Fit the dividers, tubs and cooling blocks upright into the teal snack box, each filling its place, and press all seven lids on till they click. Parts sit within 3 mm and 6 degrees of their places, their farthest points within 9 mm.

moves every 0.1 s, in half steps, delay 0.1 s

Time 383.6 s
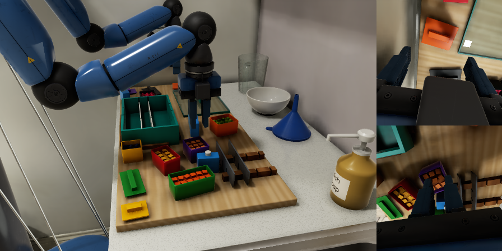C526 R511585419500600501598500519021e436548398 L488586551500600500519500402094e419545514

R587512409
R576512422
R560510436
R540506460
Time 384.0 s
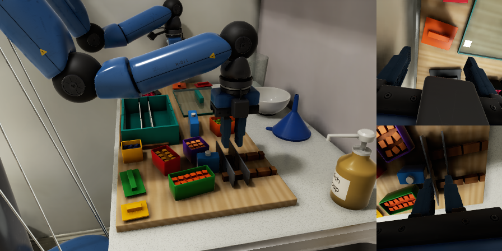C526 R529587400499600500598501519021e449542394 L488586550500600500519500402094e419545514

R519502481
R506500494
hold
hold
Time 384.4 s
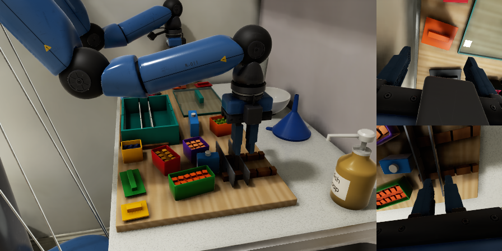C526 R533588396500600500598500519021e454540392 L488586551500600500519500402094e419545514

hold
R500506500
R500512500
R500524500
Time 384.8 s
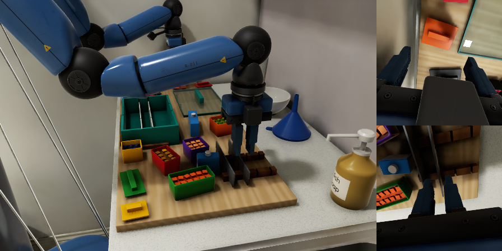C526 R533589396500600500598500519021e454540392 L488586551500600500519500402094e419545514

R500534500
R500534500
R498528500
R498518500
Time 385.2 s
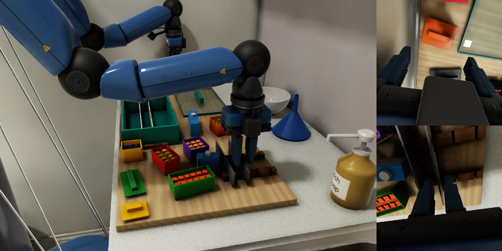C526 R533596396500600500598500519021e453540392 L488586551500600500519500402094e419545514

R500508500
R500502500
hold
R500500500500500500479
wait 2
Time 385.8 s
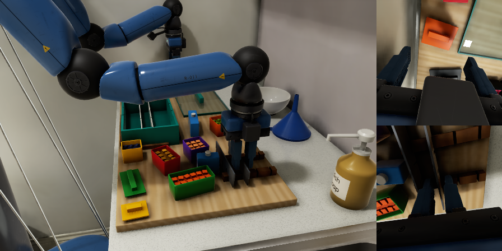C526 R533598396500600500598500519021e453540392 L488586551500600500519500402094e419545514

hold
hold
hold
hold
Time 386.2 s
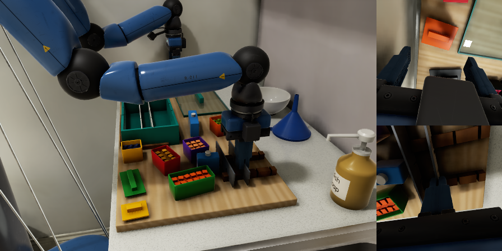C526 R533598396500600500598500519002e453540392 L488586551500600500519500402094e419545514

hold
R500490500
R498476500
R496450504500496500500
R491430513500492500500
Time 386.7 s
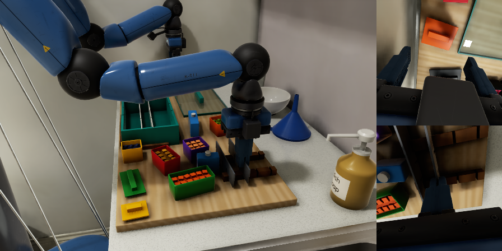C526 R533595396500600500598500519002e453540392 L488586551500600500519500402094e419545514

R472426536500478500500
R451436561500462500500
R433458584500450498500
R421480597502442494500
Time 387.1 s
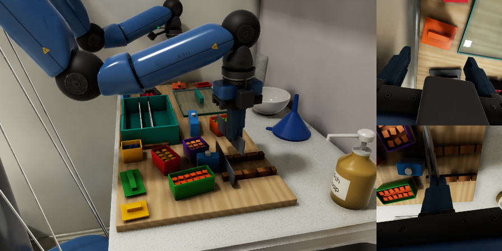C526 R527580404501600500594499535002e450542394 L488586550500600500519500402094e419545514

R416494601502438492500
R418500601502436492500
R418502601502436494500
R420502601500438496500
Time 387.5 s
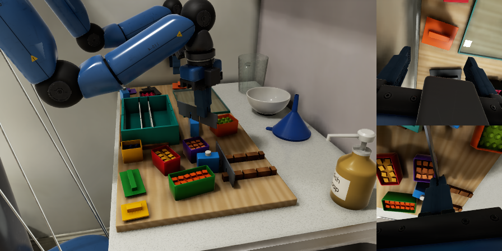C526 R510577425507600502568494573002e436548400 L488586551500600500519500402094e419545514

R420504603500438498500
R420506603500436500500
R420508603498436502500
R424510600496440502500
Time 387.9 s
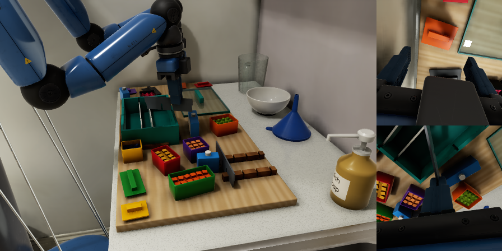C526 R492578448508600505527494596002e427550404 L488586551500600500519500402094e419545514

R433510588496446502500
R446508571496456504500
R466504544498472504500
R483502521500486502500
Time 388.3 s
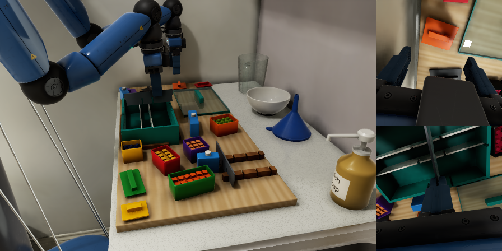C526 R478580467504600503487497599002e424550410 L488586551500600500519500402094e419545514

R492502508
hold
hold
hold
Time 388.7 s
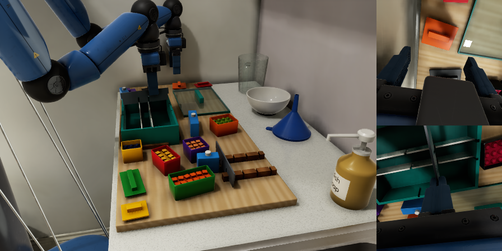C526 R475580470503600504481497598002e424549411 L488586551500600500519500402094e419545514

R502500500498500500500
R502502500496500498500
R502506500
R502508500498500498500
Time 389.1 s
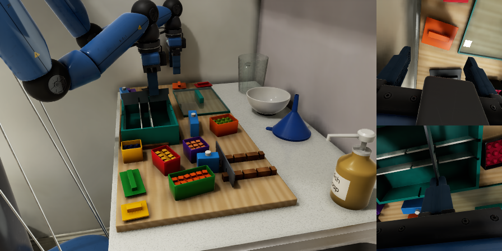C526 R476581470504600502481499598002e424549412 L488586551500600500519500402094e419545514

R500508498
R500508500
R498506500
R496504498
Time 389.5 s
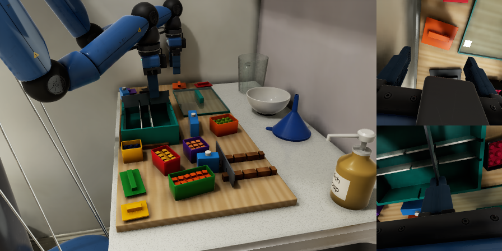C526 R476583470504600501481500598002e424549411 L488586551500600500519500402094e419545514

R496506498
R498510500498500502500
R500514500498500504500
R502516500498500506500
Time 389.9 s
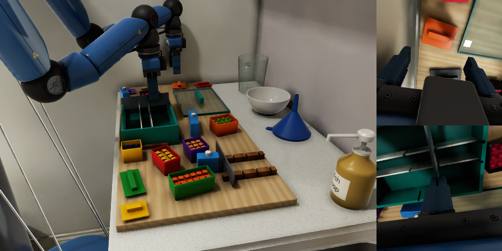C526 R475585470503600500481500598002e424550411 L488586551500600500519500402094e419545514

R502514500
R500512500500500502500
R500510500500500502500
R500506500
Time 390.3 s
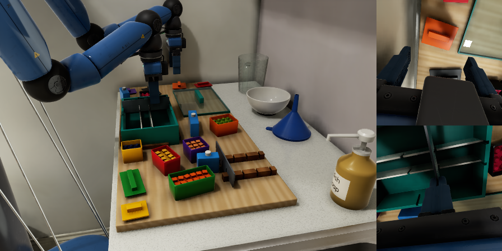C526 R476588470500600500481500598002e424549411 L488586551500600500519500402094e419545514

R500502502
R498502504
R498502504
R500502504
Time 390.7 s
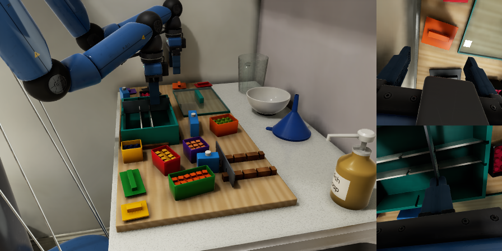C526 R476588470500600500481500598002e425549412 L488586550500600500519500402094e419545514

hold
R502500500
R502500496
hold
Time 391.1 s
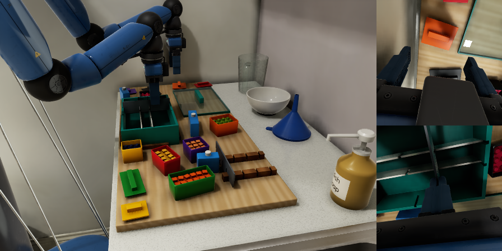C526 R476589470500600500481500598002e425549412 L488586551500600500519500402094e419545514

R500502498
R498504500
R498504500
hold
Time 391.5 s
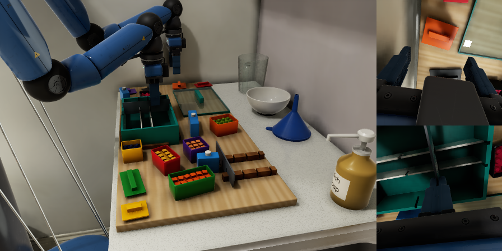C526 R476589470500600500481500598002e425549412 L488586551500600500519500402094e419545514

hold
hold
R500504500500500498500
R500510500502500496500
R500514500502500496500
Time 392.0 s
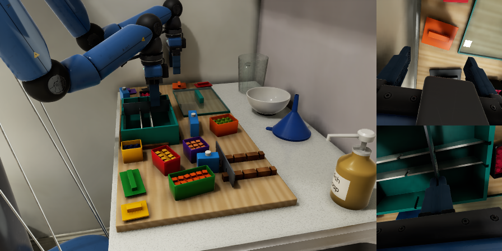C526 R476590470501600500481500598002e424549411 L488586551500600500519500402094e419545514

R500512498
R498508498
R496504498
R496506500
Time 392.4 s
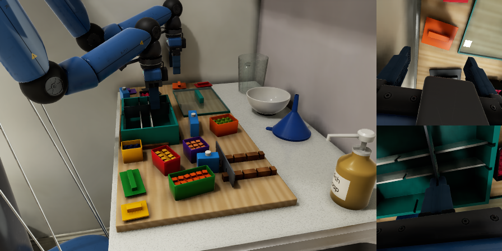C526 R476593470502600501481500598002e423550410 L488586551500600500519500402094e419545514

R498510500
R500514500
R502516500500500502500
R502516500498500504500
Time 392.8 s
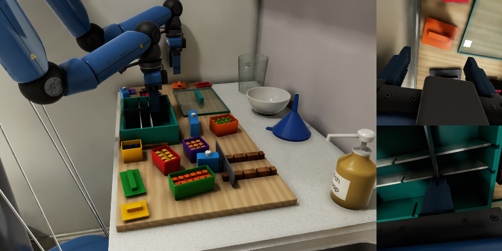C526 R475595470502600501481500598002e423550410 L488586551500600500519500402094e419545514

R502512500
R500506500500500502500
hold
hold
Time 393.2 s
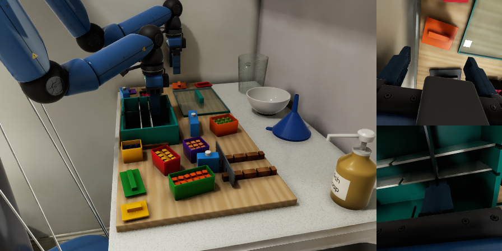C526 R476597470500600500481500598002e424550410 L488586551500600500519500402094e419545514

R500500500500500500512
hold
hold
hold
R500500500
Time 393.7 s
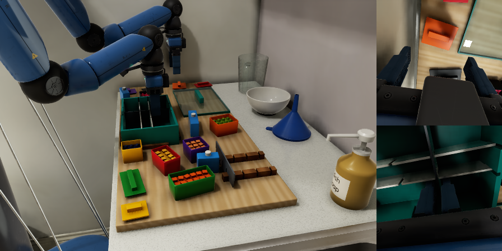C526 R476597470500600500481500598014e424550410 L488586551500600500519500402094e419545514

hold
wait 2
R500490500
R500480500
R500460500
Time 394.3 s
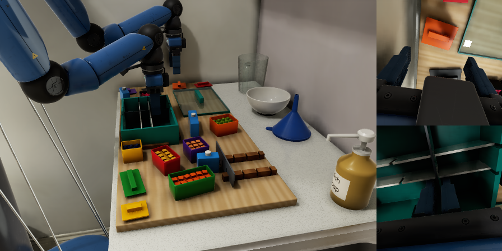C526 R476596470500600500481500598014e424550411 L488586551500600500519500402094e419545514

R500446498500500500496
R507448490500492500500
R519460475500482500500
R537478450500464500500
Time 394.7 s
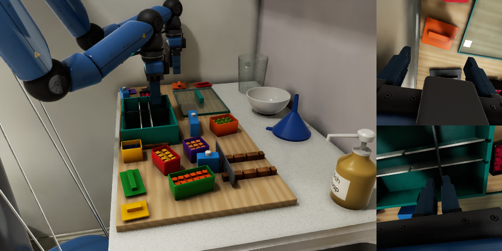C526 R477586468500600500477500597011e425549411 L488586551500600500519500402094e419545514

R554492427498448500500
R565500412498438500500
R571500406500432500500
R573500404500428500500
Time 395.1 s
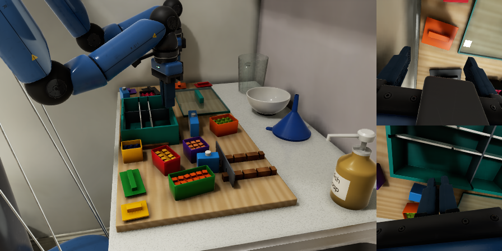C526 R489584452500600500440500580009e428549407 L488586551500600500519500402094e419545514

R573502404500428500500
R573504404498428498500
R573508404498428498500
R571510404500430500500
